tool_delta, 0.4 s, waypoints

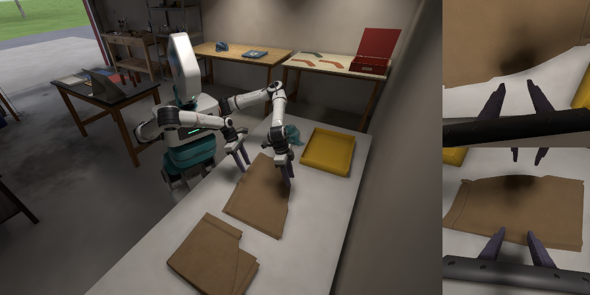R 89 773 838, 38 90 -22, -46 -2 -89, 55. L 292 773 732, 30 94 -17, 46 1 89, 54. Base. Camera 872, -3 61 79, 100 5 0

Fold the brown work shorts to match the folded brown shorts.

R500499500500500500500 L500501500 B500500441
